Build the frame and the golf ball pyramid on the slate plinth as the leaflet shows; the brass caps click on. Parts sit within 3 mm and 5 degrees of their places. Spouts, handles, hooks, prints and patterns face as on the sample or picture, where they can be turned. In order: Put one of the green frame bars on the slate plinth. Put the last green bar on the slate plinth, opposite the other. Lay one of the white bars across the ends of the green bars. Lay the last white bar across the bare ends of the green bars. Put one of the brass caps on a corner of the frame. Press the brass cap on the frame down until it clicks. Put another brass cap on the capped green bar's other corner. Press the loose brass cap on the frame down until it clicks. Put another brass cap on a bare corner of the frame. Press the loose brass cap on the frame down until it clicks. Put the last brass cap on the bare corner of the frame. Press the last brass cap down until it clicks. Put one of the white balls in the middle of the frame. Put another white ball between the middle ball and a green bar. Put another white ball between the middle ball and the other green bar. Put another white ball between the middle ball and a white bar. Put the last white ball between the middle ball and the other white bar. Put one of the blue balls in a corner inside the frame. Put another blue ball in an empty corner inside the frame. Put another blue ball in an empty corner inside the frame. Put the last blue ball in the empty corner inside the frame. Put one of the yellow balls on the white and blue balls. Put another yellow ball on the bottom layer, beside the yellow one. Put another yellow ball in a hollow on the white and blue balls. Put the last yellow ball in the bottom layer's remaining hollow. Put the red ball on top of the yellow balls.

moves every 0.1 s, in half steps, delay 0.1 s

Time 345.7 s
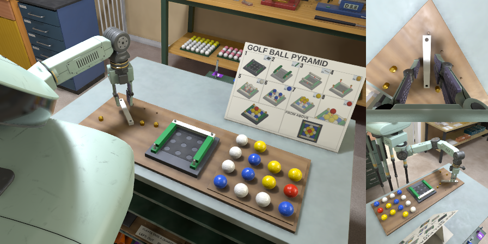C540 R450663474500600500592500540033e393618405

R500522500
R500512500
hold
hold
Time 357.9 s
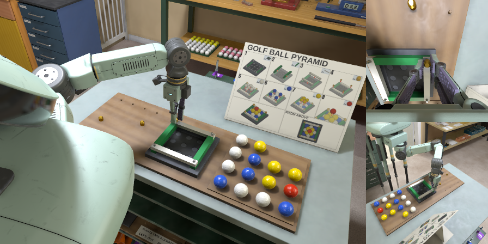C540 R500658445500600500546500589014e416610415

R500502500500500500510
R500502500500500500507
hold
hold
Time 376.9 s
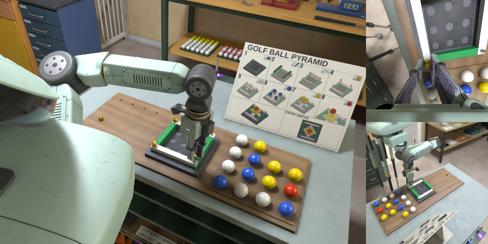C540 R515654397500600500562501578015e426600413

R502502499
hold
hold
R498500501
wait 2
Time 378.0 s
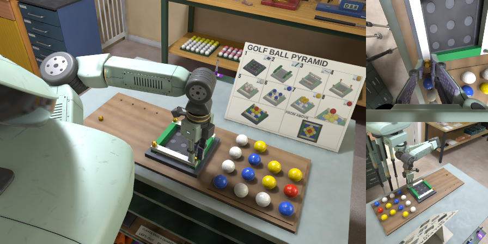C540 R515656397500600500562500578015e426600413

R500508500
hold
hold
R500500500500500500510
R500500500500500500507
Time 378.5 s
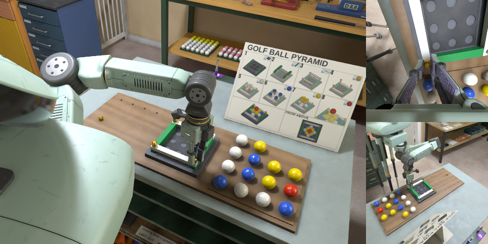C540 R515658397500600500562500578015e426601414

hold
hold
R500496500
R500488500
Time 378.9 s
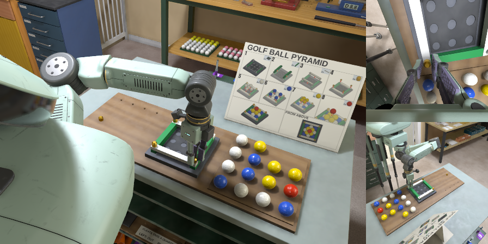C540 R515658397500600500562500578022e426601414

R502484503
R506484508
R506488508
hold
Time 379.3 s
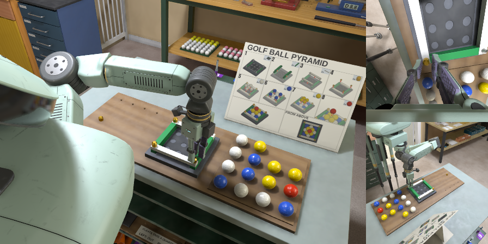C540 R516655398500600500562500578022e427600413

hold
R500500500500500500478
hold
hold
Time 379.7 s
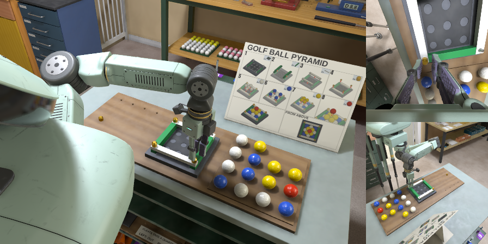C540 R516654399500600500562500578021e427600413

hold
hold
hold
R500502500
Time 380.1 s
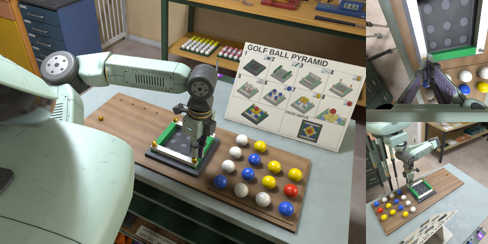C540 R516654399500600500562500578000e427600413

R500508500
R500514500
R500518500
R499526498
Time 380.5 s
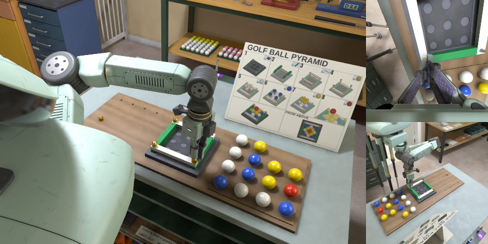C540 R516655399500600500562500578000e427600413

R499532498
R499536498
R500538500
hold
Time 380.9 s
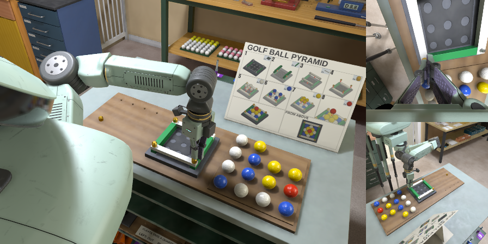C540 R516655398501600500562499578000e427600413

hold
R499528498
R499516498
R499506498
R499496498
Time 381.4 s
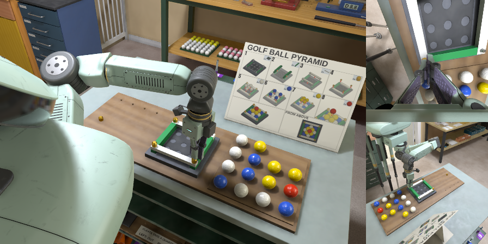C540 R516655399500600500562500578000e427600413

R496486501e497500499
R488476508
R464476526
R441478542500500500533
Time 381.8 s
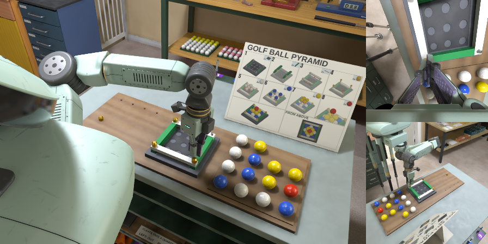C540 R514652400500600500563500578000e426600413

R423486551
R413492558e416526482
R410498560e419532479
R409500563501500502500e423530474
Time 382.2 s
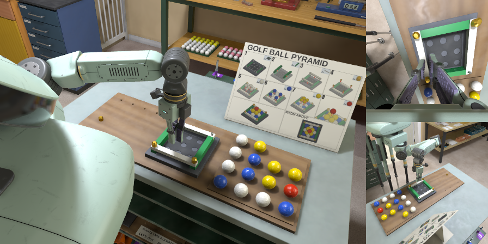C540 R497649411500600499563500578013e410603409

R409502563
R409504563
R411506561
R410508560e443510461
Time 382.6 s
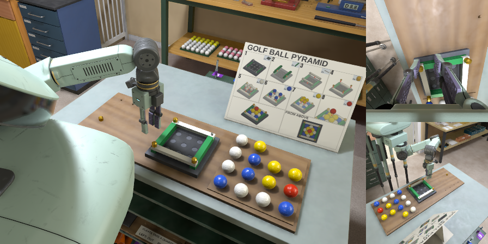C540 R477650425500600500563500578033e394609403

R410508560e448496455
R410508560e455504461
R413510560e464516471
R411512564e469500468
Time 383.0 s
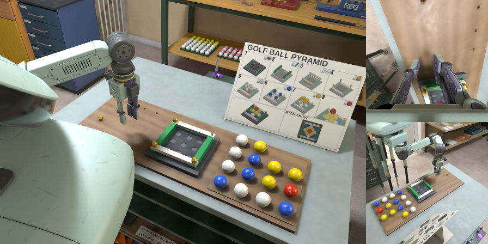C540 R458651437500600500563500578033e383611395

R409514563e475486466
R413514558
R420520553
R431526548
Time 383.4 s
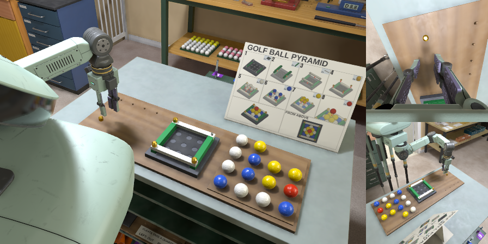C540 R439654450500600499562500578033e377611388

R454524533
R478520514
R493512504
R497506502
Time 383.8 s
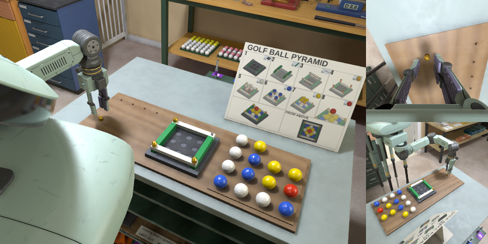C540 R430659456500600500563500578033e375615387

hold
hold
hold
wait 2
R503508501
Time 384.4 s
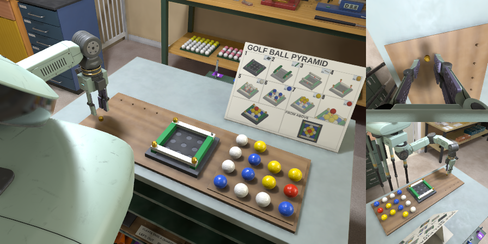C540 R430660456500600500562500578033e374615387

R503518501
R502530499
R502538499
R500532500
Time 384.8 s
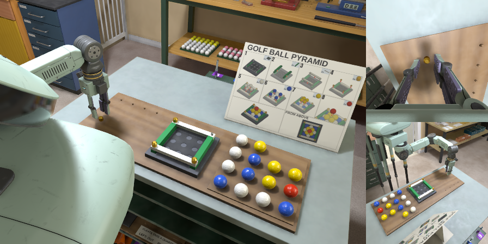C540 R430664456500600500562500578033e374617387

R500522500
R500512500
hold
hold
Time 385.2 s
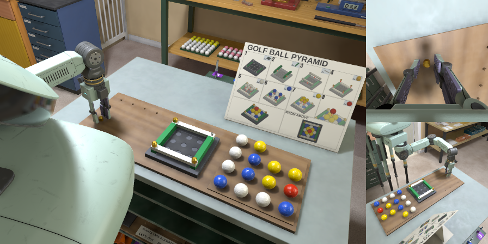C540 R430669456500600500562500578033e373619387

R500498500500500500467
hold
R500500500
hold
hold
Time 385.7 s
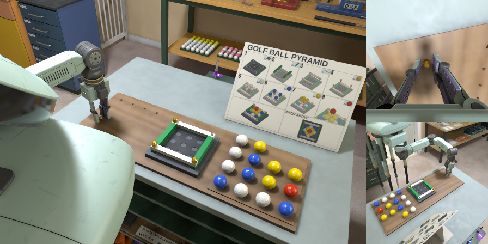C540 R430668457500600500562500578022e373619388

hold
hold
hold
hold
